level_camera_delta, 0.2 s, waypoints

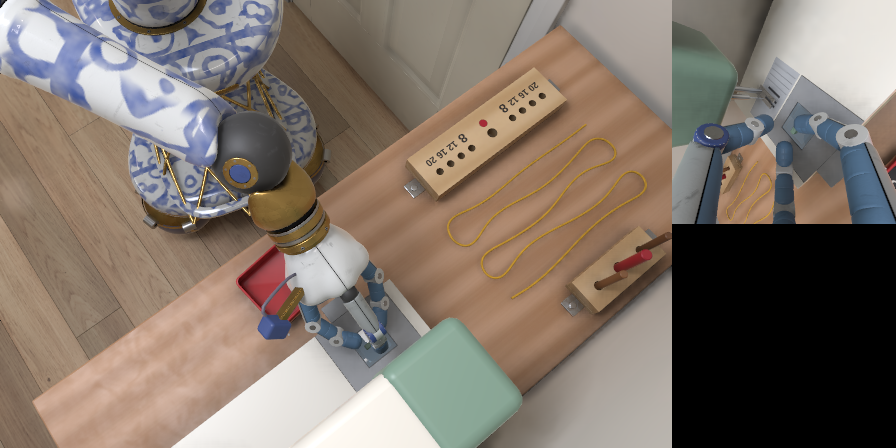R 39 632 79, 46 70 -55, -40 71 57, 24, tips 0 -20 147, 17 10 147, -17 10 147. Base. Camera 747, 0 95 31, 100 0 0

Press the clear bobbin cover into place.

R487489517499500502503t500498500i502501500m498501500 B500500500
